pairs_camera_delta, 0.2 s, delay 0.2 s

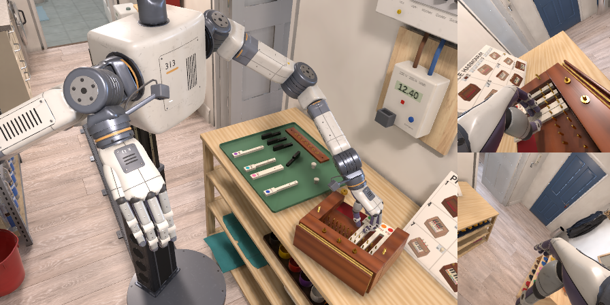R -131 105 644, 0 79 61, 60 49 -63, 96, tips 15 -12 123, 21 106 124, 4 106 125, -13 107 122, -28 104 102. L 433 237 1227, 0 82 57, -72 -39 57, 13, tips 15 -33 124, 24 -60 126, 6 -60 125, -10 -42 60, -22 -40 54. Base. Camera 1056, 0 -79 -61

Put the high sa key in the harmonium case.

R: position x=+0 y=+0 z=+0 | L: position x=-21 y=-57 z=-12 rotation rx=+0.1 ry=+10.7 rz=+8.5 thumb thumb_x=+0 thumb_y=+0 thumb_z=+0 index index_x=+0 index_y=+0 index_z=+0 middle middle_x=+1 middle_y=-1 middle_z=+0 ring ring_x=+0 ring_y=+2 ring_z=+6 little little_x=+1 little_y=+1 little_z=+5 | base forward=+0 left=+0 turn_left=+0.0
